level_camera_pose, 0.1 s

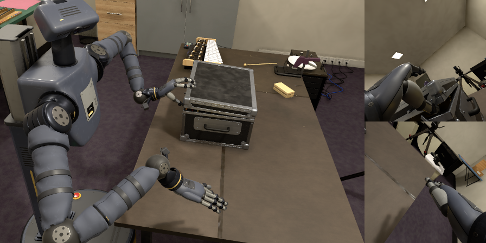R 90 842 735, 8 100 0, 100 -8 4, 27, tips 55 104 75, 26 139 103, 5 153 102, -18 145 97, -40 123 85. L 76 751 1312, 94 34 0, -34 94 0, 96, tips 19 10 123, 21 -101 126, 4 -106 125, -12 -107 122, -28 -104 102. Base. Camera 1608, 4 57 82, 100 -6 0
R523711434508600500600492504027t500500500i500500500m500500500r500500500l500500500 L519688578594534500466594500096t500500500i500500500m500500500r500500500l500500500 B500500500

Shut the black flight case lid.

R523711434509600500600491504028i501505494 L517689578594534500466594500096t500498500i500496498
